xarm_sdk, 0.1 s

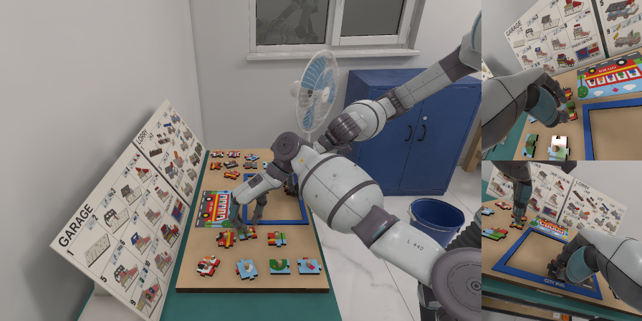R 607 -104 865, 17 16 -97, 99 -2 17, 0, tips 21 46 153, 34 65 155, 9 67 155. L 740 103 873, 3 1 -100, -87 -49 -4, 18, tips 21 -39 153, 33 -77 154, 9 -77 155. Base. Camera 648 749 1451, 14 -86 -50, -99 -15 -3
right.set_servo_cartesian([606.9, -104.4, 865.1, 170.3, -9.1, 90.6])
right.set_gripper_position(0)
right.move_thumb(21.5, 46.3, 153.1)
right.move_index(34.0, 64.6, 154.7)
right.move_middle(8.6, 67.2, 154.6)
left.set_servo_cartesian([740.2, 103.4, 872.8, -178.0, -0.2, -60.6])
left.set_gripper_position(126)
left.move_thumb(21.2, -38.8, 153.2)
left.move_index(33.4, -76.9, 154.4)
left.move_middle(9.2, -76.7, 154.7)
base.move(0.0, 0.0, 0.0)

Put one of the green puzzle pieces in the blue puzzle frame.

right.set_servo_cartesian([608.0, -104.5, 862.1, 170.3, -9.1, 89.8])
right.move_thumb(22.4, 51.0, 151.6)
right.move_index(33.1, 61.5, 153.6)
right.move_middle(8.6, 65.2, 153.8)
left.set_servo_cartesian([741.3, 104.3, 867.8, -178.0, -0.2, -60.8])
left.set_gripper_position(119)
left.move_thumb(21.2, -39.8, 153.2)
left.move_index(33.5, -76.4, 154.5)
left.move_middle(9.2, -75.6, 154.8)
base.move(0.0, 0.1, 0.0)
